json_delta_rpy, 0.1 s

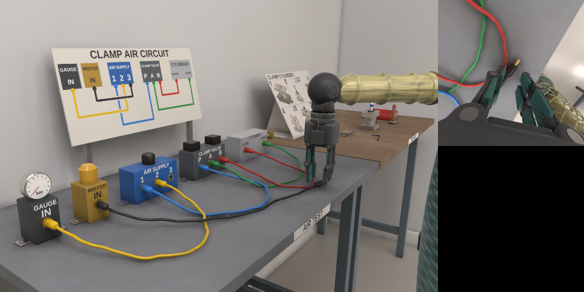R 556 -309 41, 0 0 -100, -98 -22 0, 32. Camera 52 607 377, 67 -70 -25, -72 -69 0

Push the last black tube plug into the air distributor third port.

{"arm": {"position": {"x": -0.1, "y": 0.1, "z": -4.2}}}
